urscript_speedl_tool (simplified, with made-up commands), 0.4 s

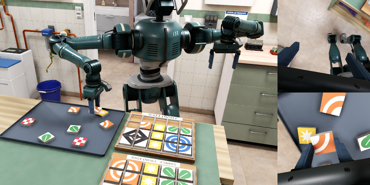R -193 577 944, -1 100 0, -30 0 -95, 47. L 428 396 1078, 0 100 0, -100 0 -5, 110. Base. Camera 640, 1 46 89, 100 -3 0

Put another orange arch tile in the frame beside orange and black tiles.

right: speedl(in_tool([0.250, 0.015, -0.003, -0.02, 0.01, -0.12]), a=5)
right: rq_move(167)
left: speedl(in_tool([0.000, 0.000, 0.000, 0.00, 0.00, 0.00]), a=5)
left: rq_move(0)
set_base([0.000, 0.000, 0.000])
